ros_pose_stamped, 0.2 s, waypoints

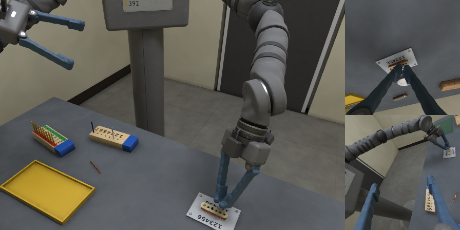R 395 -238 315, 3 90 -43, 89 -22 -40, 124. L 749 61 48, 27 -35 -90, 94 28 17, 3. Camera 1090 -145 548, -80 19 -57, 23 97 1
right_pose: {position: {x: 0.3954, y: -0.2376, z: 0.3146}, orientation: {x: -0.726, y: -0.432, z: -0.289, w: 0.449}}
right_gripper: {position: 0.1240}
left_pose: {position: {x: 0.7486, y: 0.0608, z: 0.0476}, orientation: {x: 0.597, y: 0.769, z: -0.057, w: 0.219}}
left_gripper: {position: 0.0034}

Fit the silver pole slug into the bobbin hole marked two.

right_pose: {position: {x: 0.3954, y: -0.2377, z: 0.3146}, orientation: {x: -0.726, y: -0.432, z: -0.290, w: 0.450}}
left_pose: {position: {x: 0.7496, y: 0.0612, z: 0.0402}, orientation: {x: 0.415, y: 0.895, z: -0.055, w: 0.154}}
left_gripper: {position: 0.0000}
